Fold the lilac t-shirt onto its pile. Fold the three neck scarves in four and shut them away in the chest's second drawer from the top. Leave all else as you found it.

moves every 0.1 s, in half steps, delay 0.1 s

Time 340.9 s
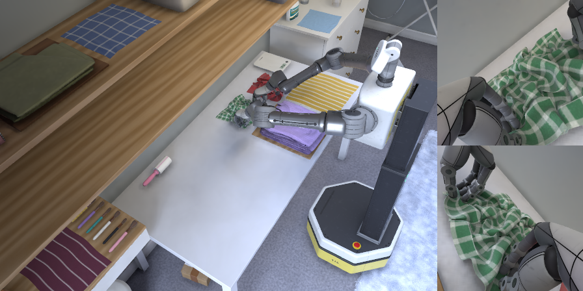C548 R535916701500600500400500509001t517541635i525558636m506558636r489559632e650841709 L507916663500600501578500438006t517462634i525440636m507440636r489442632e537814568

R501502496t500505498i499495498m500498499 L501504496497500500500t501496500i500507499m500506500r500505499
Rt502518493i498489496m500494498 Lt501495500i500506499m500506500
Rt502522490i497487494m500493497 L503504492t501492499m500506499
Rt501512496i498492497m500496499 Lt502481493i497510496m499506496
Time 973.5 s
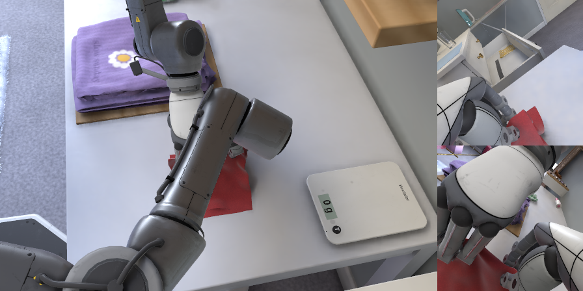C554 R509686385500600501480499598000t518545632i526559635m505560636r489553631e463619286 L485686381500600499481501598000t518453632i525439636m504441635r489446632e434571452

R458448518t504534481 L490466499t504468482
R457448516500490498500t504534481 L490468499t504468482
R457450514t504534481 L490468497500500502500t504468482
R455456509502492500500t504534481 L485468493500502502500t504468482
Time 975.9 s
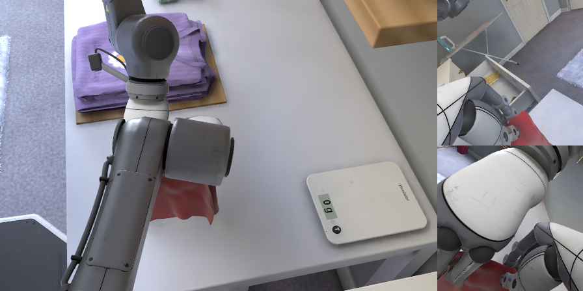C554 R492663359500600502501498600000t518545632i526559635m505560636r489553631e452604251 L468663355497600499503501600000t518452632i527440636m506441636r489447632e431549431

Rt504534481 Lt504468482
Rt504534481e524514542 Lt504468482
Rt504534481 Lt504468482 B499494500
Rt504534481 Lt504468482r500501500 B497484501
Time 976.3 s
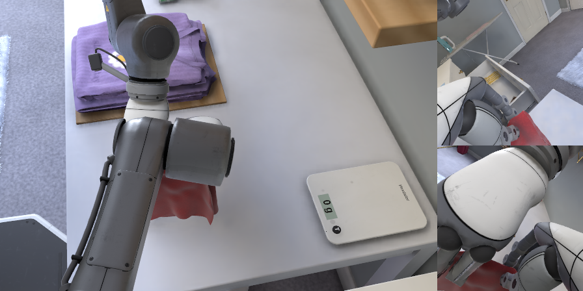C554 R492663359500600502501498600000t518545632i526559635m505560636r489553631e452603251 L468663355497600499503502600000t518452632i527440636m506441636r489447632e430549431

Rt504534481 Lt504468482 B495473502
Rt504534481 L495504490t504468482 B493463501
Rt504534481 Lt504468482 B491454502
Rt504534481 Lt504468482i493525488 B490447502
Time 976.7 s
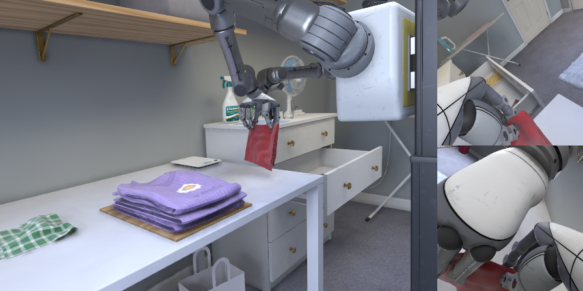C509 R537535593499600499419499442000t518545632i526559635m505560636r489553631e649474625 L555535577504600498418502443000t518452632i527440636m506441636r489447632e516421501

Rt504534481 Lt504468482 B489443502
Rt504534481 Lt504468482 B488440503
Rt504534481 Lt504468482 B488438503
Rt504534481 Lt504468482 B488440503
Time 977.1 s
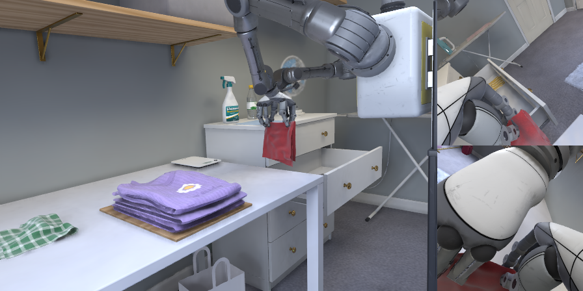C509 R557535608499600499419498441000t518545632i526559635m505560636r489553631e668475640 L575535592503600498418502442000t518451632i527439636m506441636r489447632e537421516

Rt504534481 Lt504468482r500501499 B489443502
Rt504534481 Lt504468482 B490448502
Rt504534481 Lt504468482 B492456502
Rt504534481 Lt504468482i493526488r500501500 B493465501
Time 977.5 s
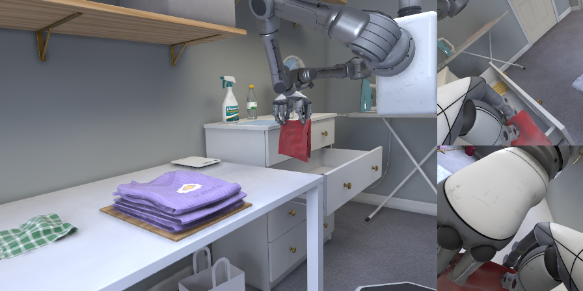C509 R577535623498600499420498440000t518545632i526559635m505560636r489553631e687475656 L595535607503600498419501442000t518451632i527439636m506441636r488447631e557421530

Rt504534481 Lt504468482 B495475501
Rt504534481 Lt504468481m499515492 B497486501
Rt504534481 Lt504467481 B499494500
Rt504534481 Lt504467481 B500493500
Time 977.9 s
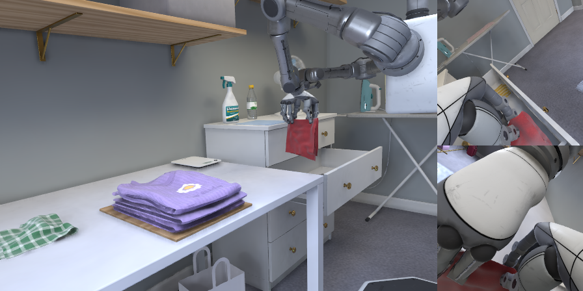C509 R586535630498600499420498440000t518545632i526559635m505560636r489553631e696475663 L604535614503600498419501441000t518452632i527440636m505442636r488448632e566421537

Rt504534481 Lt504467481 B500485500
Rt504534481 Lt504467481 B500476500
Rt504534481 Lt504467481 B500468500
Rt504534481 Lt504467481 B500460500
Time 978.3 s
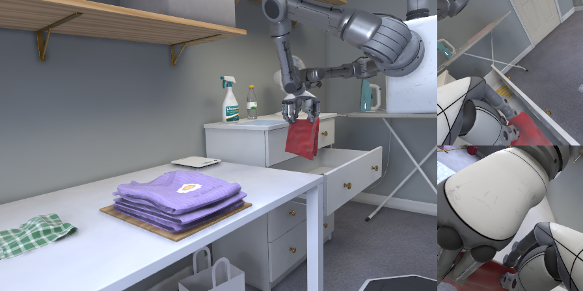C509 R589535633499600499420499440000t518545632i526559635m505560636r489553631e701475668 L607535617504600499419502441000t518452632i527440636m504443635r488448632e570421542

Rt504534481 Lt504467481 B500454500
Rt504534481 Lt504467481 B501448501
Rt504534481 Lt504467481 B501443501
Rt504534481 Lt504467481 B500440500
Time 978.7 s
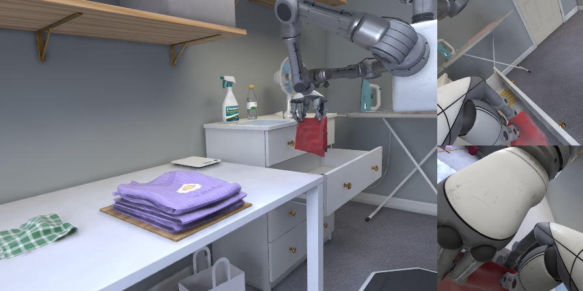C509 R603535649499600499420498440000t518545632i526559635m505560636r489553631e714475683 L621535633503600498419502441000t518452632i527440636m504443635r488448632e584421557

Rt504534481 Lt504467481 B499437500
Rt504534481 Lt504467481 B500436500
Rt504534481 Lt504467481 B500435500
Rt504534481 Lt504467481 B500436500
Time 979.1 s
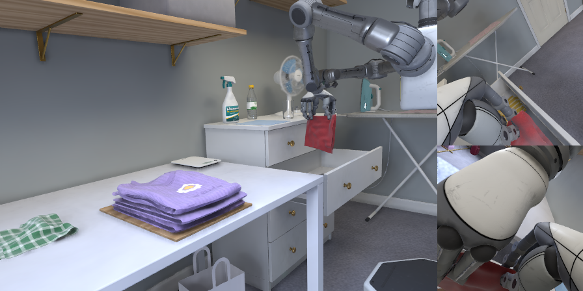C509 R621535670499600499420498440000t518545632i526559635m505560636r489553631e732475703 L639535653503600498419502441000t518452632i527440636m504443635r488448632e602421577

Rt504534481 Lt504467481 B500439500
Rt504534481 Lt504467481 B500443500
Rt504534481 L501504494501498498500t504467481 B500447500
Rt504534481 Lt504467481 B500452500
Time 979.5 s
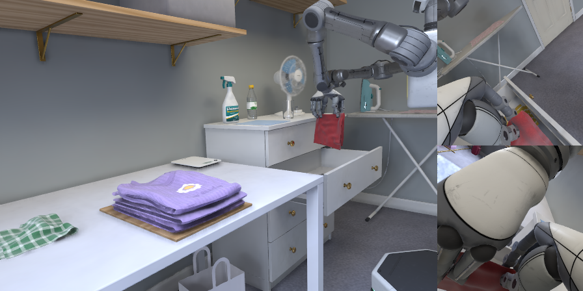C509 R639535690499600499420498440000t518545632i526559635m505560636r489553631e750475724 L657535674503600498419501441000t518452632i527440636m504443635r488448632e620421597

Rt504534481 Lt504467481 B500459500
Rt504534481 Lt504467481 B500466500
Rt504534481 Lt504467481 B500474500
Rt504534481 Lt504467481 B500482500
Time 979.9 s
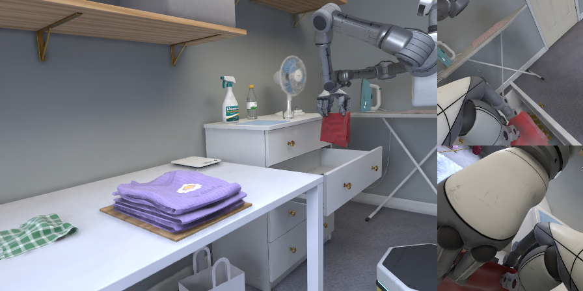C509 R652535704498600499420498440000t518545632i526559635m505560636r489553631e762475737 L670535688503600498419502441000t518452632i527440636m504443635r488448632e632421611

Rt504534481 Lt504467481 B500491500
Rt504534481 Lt504467481
Rt504534481 Lt504467481
Rt504534481 Lt504467481
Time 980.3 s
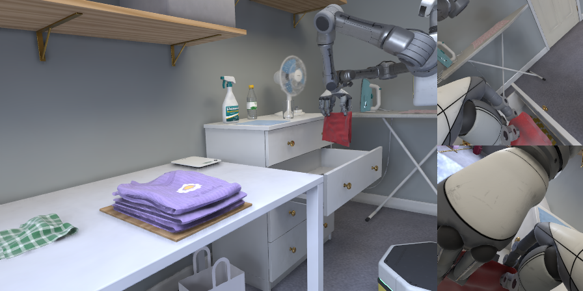C509 R655535708499600499420498440000t518545632i526559635m505560636r489553631e765475741 L673535692503600498419502441000t518452632i527440636m504443635r488448632e635421614

Rt504534481 Lt504467481
Rt504534481 Lt504467481
Rt504534481 Lt504467481
Rt504534481 L501504494t504467481
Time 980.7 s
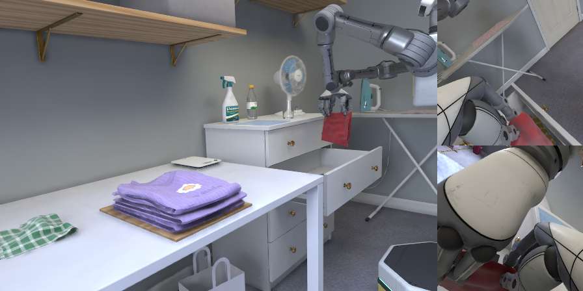C509 R655535708499600499420498440000t518545632i526559635m505560636r489553631e765475741 L673535692504600498419502441000t518452632i527440636m504443635r488448632e635421615

Rt504534481 Lt504467481
Rt504534481 Lt504467481
R503500495t504534481 L503502495t504467481
Rt504534481 L503502495500500500500t504467481
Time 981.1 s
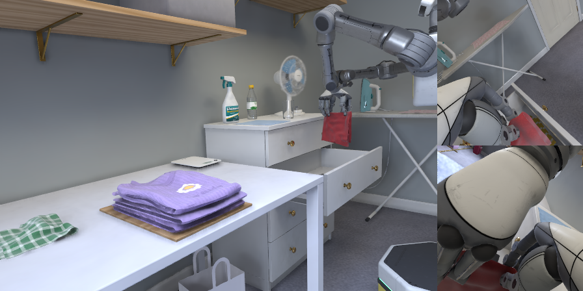C509 R655535707499600499420498440000t518545632i526559635m505560636r489553631e765475741 L673535691504600499419502441000t518452632i527440636m504443635r488448632e635421614

Rt504534481 Lt504467481
R499502497t504534481 Lt504467481
Rt504534481 Lt504467481
Rt504534481 Lt504467481
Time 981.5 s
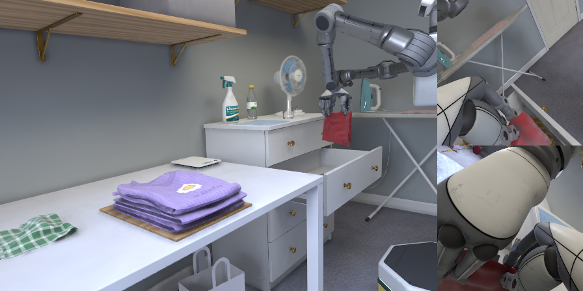C509 R655535707499600499420498440000t518545632i526559635m505560636r489553631e765475741 L673534691503600499419502441000t518452632i527439636m504443635r488448632e635420614

Rt504534481 Lt504467481
Rt504534481 Lt504467481
Rt504534481 Lt504467481
Rt504534481 Lt504467481
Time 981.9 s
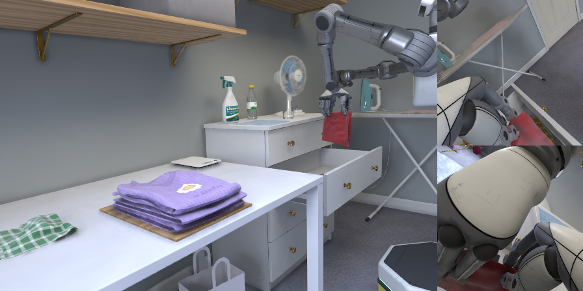C509 R655535707499600499420498440000t518545632i526559635m505560636r489553631e765475741 L673534691503600499419502441000t518452632i527439636m504443635r488448632e635420614

Rt504534481 Lt504467481
Rt504534481 Lt504467481
R501504498t504534481 L502508497t504467481
R501516498t504534481e455538494 L502520497t504467481e508548535
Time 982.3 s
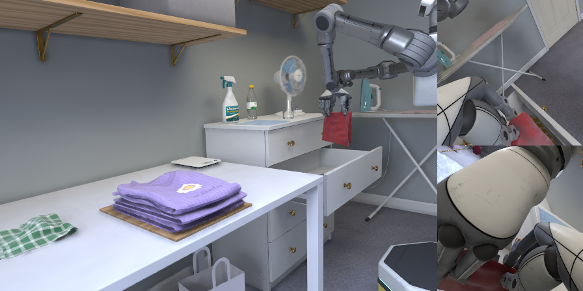C509 R655535707499600499420498440000t518545632i526559635m505560636r489553631e765475741 L673534691503600499419502441000t518452632i527439636m504443635r488448632e635420614

R499532497t504534481e453556493 L503536495t504467481e509564533
R499544497t504534481e453566493 L502548497t504467481e509576533
R499552497t504534481e455570494 L502556497t504467481e507582536
R500552496t504534481e456570493 L503554495t504467481e507580536
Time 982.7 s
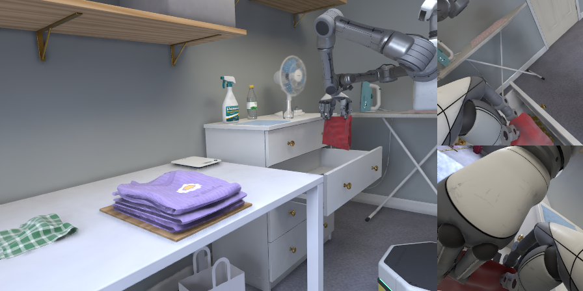C509 R655541707499600499420498440000t518545632i526559635m505560636r489553631e765481741 L673541691503600498419502441000t518452632i527439636m504443635r488448632e635427615

R500546496t504534481e456566493 L503548495t504467481e508574535
R500536496t504534481e456560493 L502542497t504467481e510568534
R501534498t504534481e456556493 L502538497t504467481e511566532
R501528498t504534481e457552494 L502530497t504467481e515558530
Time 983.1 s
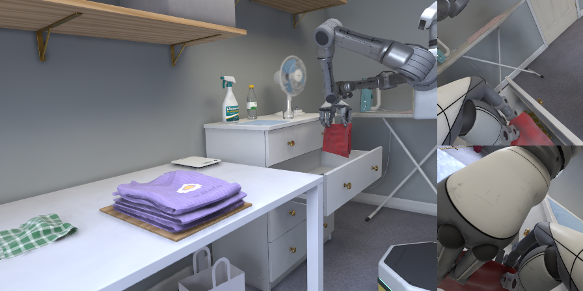C509 R655551707499600499420498440000t518545632i526559635m505560636r489553631e765491741 L673551691503600498419502441000t518452632i527439636m504443635r488448632e634437615

Rt504534481 Lt504467481e513544529
Rt504534481 Lt504467481
R500500496t504534481 L501504494t504467481
Rt504534481 Lt504467481
